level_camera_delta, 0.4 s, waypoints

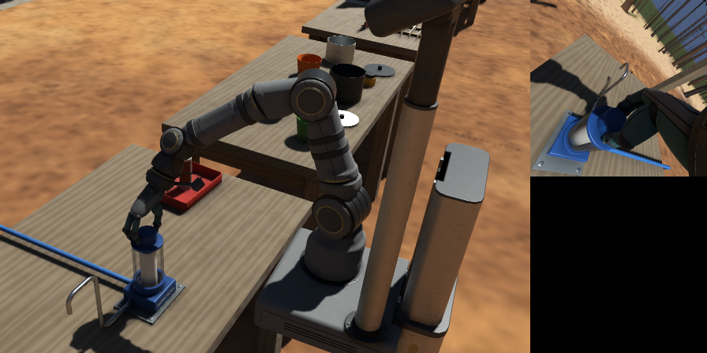R -209 808 978, 1 100 0, -70 1 -71, 35, tips 11 15 104, 18 64 105, 3 62 105. Base. Camera 1003, 4 55 84, 100 -7 0

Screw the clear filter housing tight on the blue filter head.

R501500499500579501485t505525493i499485497m501493498 B500500500
